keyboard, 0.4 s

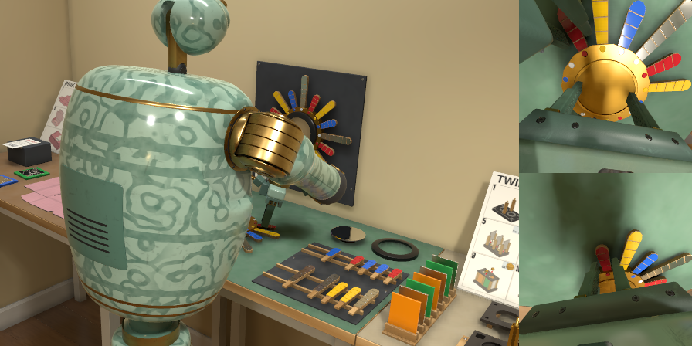R 48 640 1501, -26 97 2, -5 0 -100, 24. L -51 639 1508, 0 100 0, -67 0 -74, 81. Base. Camera 667, 1 31 95, 100 -5 0

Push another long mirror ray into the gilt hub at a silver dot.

R> d12 r21 s57 q11 L> e2 z7
